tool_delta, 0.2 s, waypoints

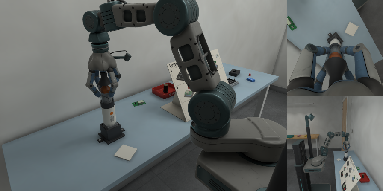R -160 335 695, 0 100 -1, -72 0 -69, 48, tips 0 -33 157, 35 0 157, 0 34 157, -33 0 157. Camera 1322, -1 46 89, 100 3 0

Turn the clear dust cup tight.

R500500499500500547485t500517493i475500489m500476489r524500489
